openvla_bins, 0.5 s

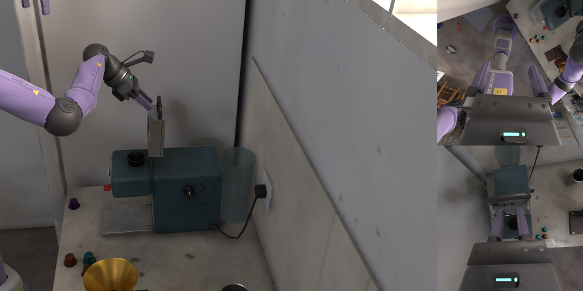R -186 -112 1264, 63 59 52, 16 55 -82, 22. L -458 -349 1208, -5 83 55, 81 36 -46, 68. Camera 1024, 5 -83 -55

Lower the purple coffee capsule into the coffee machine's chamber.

69 120 130 120 77 113 147 127 128 128 128 128 128 255
